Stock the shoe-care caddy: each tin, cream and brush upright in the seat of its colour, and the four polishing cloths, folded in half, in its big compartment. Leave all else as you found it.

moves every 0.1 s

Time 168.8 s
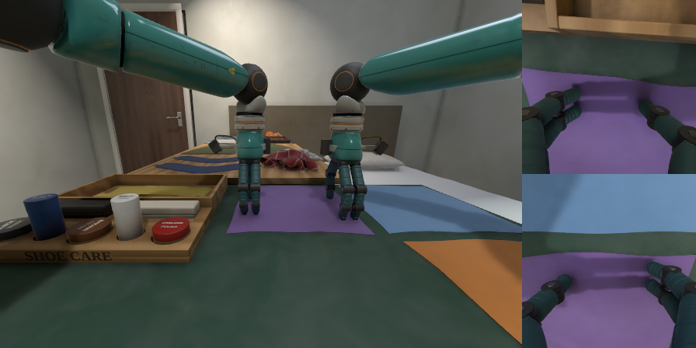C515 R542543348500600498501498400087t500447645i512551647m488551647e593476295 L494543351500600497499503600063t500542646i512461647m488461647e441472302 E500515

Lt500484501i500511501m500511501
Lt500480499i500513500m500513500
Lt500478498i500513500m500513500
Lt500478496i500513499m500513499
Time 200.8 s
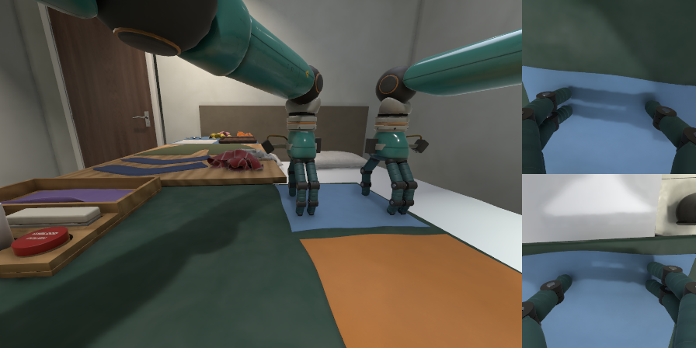C514 R571546357500600497510497401088t500447645i512552647m488552647e607478294 L524545356500600498491502600086t500552645i512448647m488448647e486478294 E500515

Rt500500501 Lt500478500i500519500m500518500
Lt500483503i500515502m500514502
Lt500484503i500512502m500512502
Lt500484501i500512501m500511501
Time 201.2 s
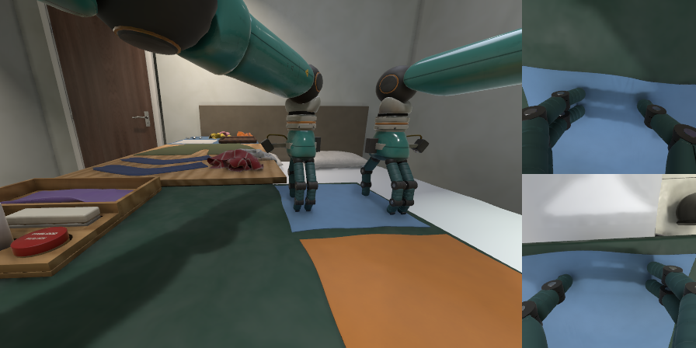C514 R571545357500600497510497401087t500447646i512552647m488552647e607478293 L524545357500600499491501600062t500543648i512464648m488463648e486478294 E500515

Lt500480500i500513500m500513500
Rt500499500 Lt500479499i500514499m500513499
Lt500480499i500513499m500513500
Lt500480498i500513498m500513499
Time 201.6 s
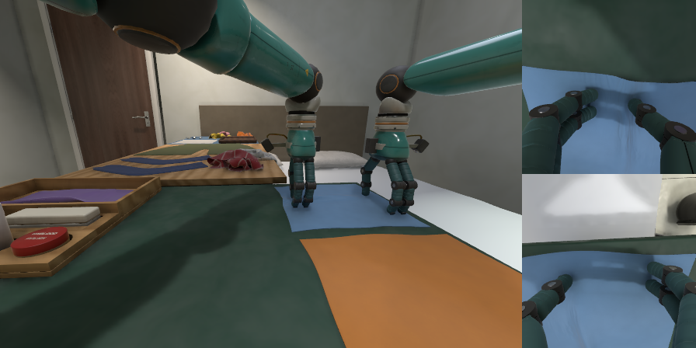C514 R571545357500600497510497401088t500447646i512552647m488552647e607478293 L524545357500600499491501600033t500531649i512481648m488479648e486478294 E500515

Lt500480497i500513498m500513498
Lt500480497i500511498m500512498
hold
L499504496m500505499
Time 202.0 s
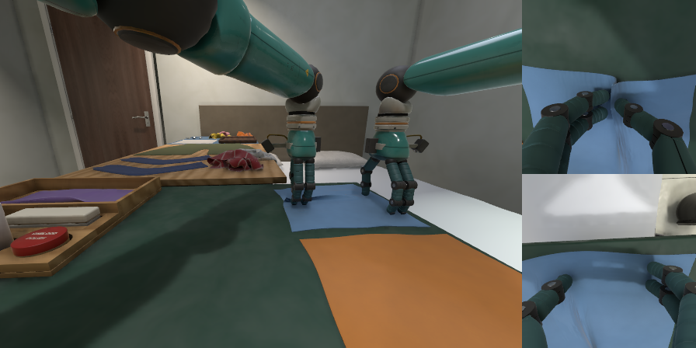C514 R571545357500600497510497401088t500447646i512552647m488552647e607478293 L524545357500600498491502600006t500515647i512492646m488491646e486478294 E500515

hold
Rt500498500
Rt500501500i500498500m500499500 L499504497498500500500
Rt500521500i500481500m500482500
Rt500520501i500485501m500485501
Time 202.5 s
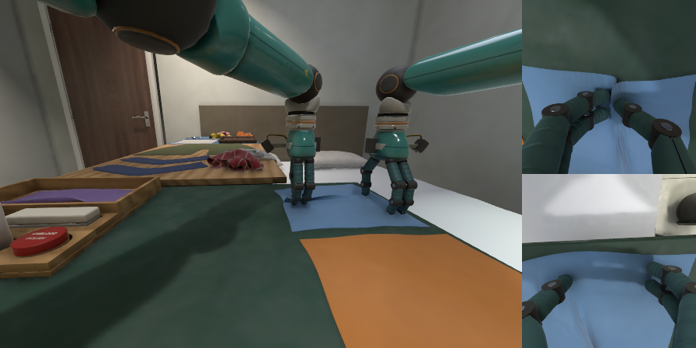C514 R571545357500600497510497401087t500448646i512551647m488551647e607478293 L524545356501600498491502600004t500514647i512493646m488493646e485478294 E500515

Rt500518502i500486502m500487502
Rt500518500i500488501m500489501
Rt500519500i500487501m500488501
Rt500521498i500486500m500487500
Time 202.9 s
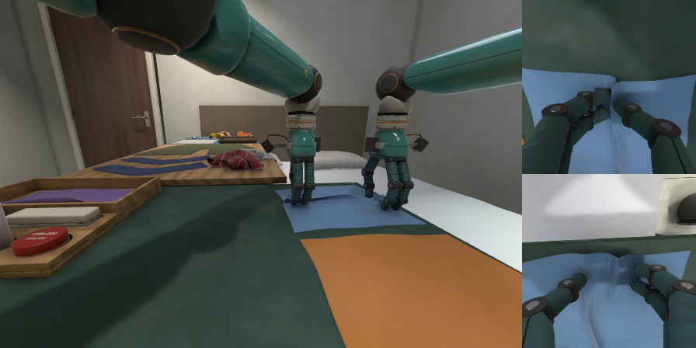C514 R571545357500600498510498401053t500464648i512536649m488534648e607477293 L524545356501600498491502600003t500513647i512492646m488493646e485478294 E500515

Rt500520497i500486499m500487499
Rt500518497i500485499m500487499
Rt500516498i500486499m500487499
Rt500508500i500486499m500487498
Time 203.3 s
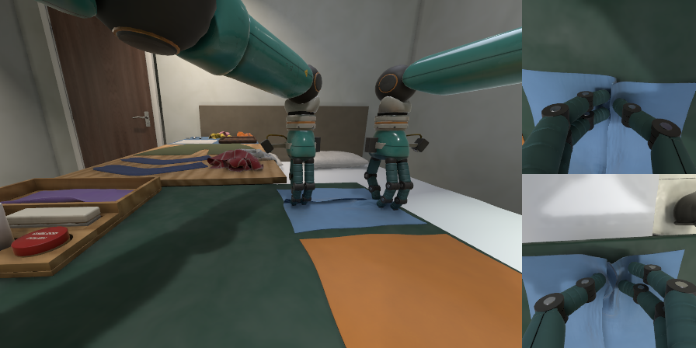C514 R571545357500600496510496401017t500490645i512531649m488517648e606477294 L524545356501600498491503600003t500513647i512492646m488493646e485478294 E500515

R501504502501500500500t500502500i500485498m500489498
Ri500485498
Rt500498500i500484497
hold
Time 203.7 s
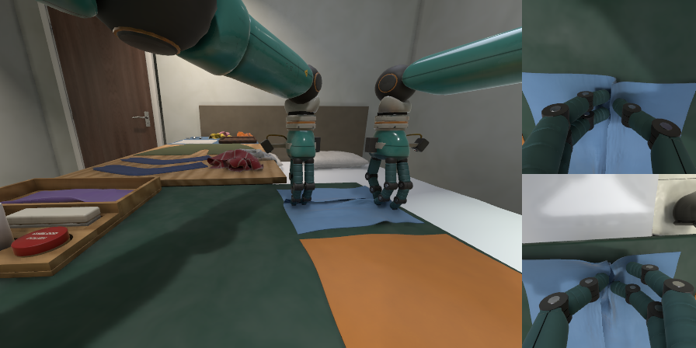C514 R571545357501600496509496401009t500491645i512527649m488508646e606477294 L524545356501600497491503600003t500513647i512492646m488493646e486478294 E500515

Ri500485497
Ri500486498
Ri500486498
Ri500504498m500510500
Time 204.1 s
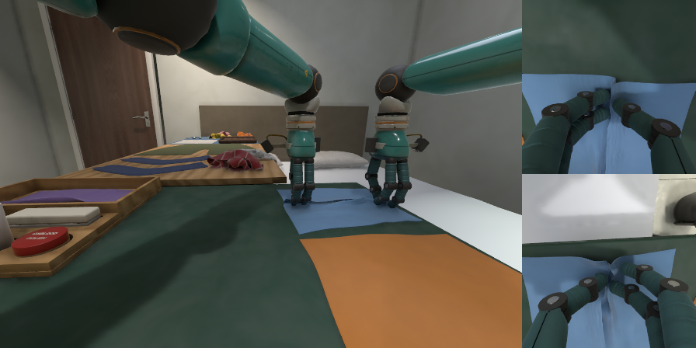C514 R572545357501600496509496401007t500490645i512522649m488507646e606477294 L524545356501600497491503600003t500513647i512492646m488493646e486478294 E500515

Ri500514500m500509500
Rm500515503
Ri500517501m500517503
Ri500517501m500517502
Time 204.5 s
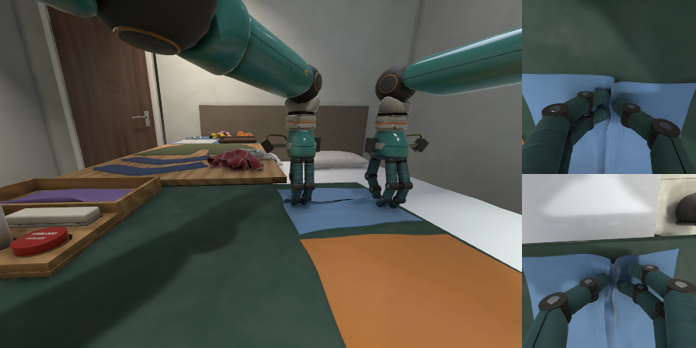C514 R572545357500600497510497401014t500491645i512527647m488517647e606477294 L524545356501600497491503600002t500512646i512492646m488493646e486478294 E500515

Ri500517501m500516502
Ri500516499m500516501
Ri500515499m500516501
Rm500516500
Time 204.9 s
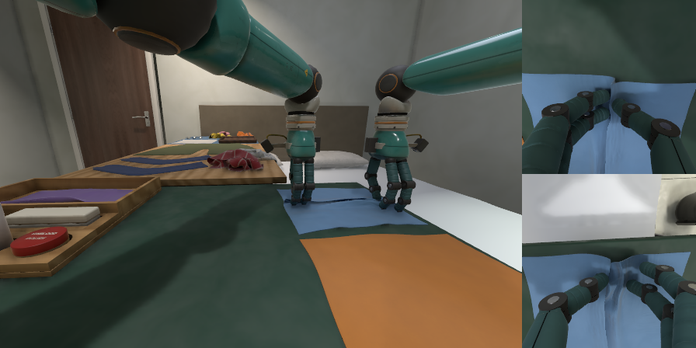C514 R571545357500600497510497401028t500491645i512544648m488529648e606477294 L524545356501600497491503600002t500512647i512492646m488493646e486478294 E500515

Rm500516500
Rm500516499
Rm500516499
Rm500512499
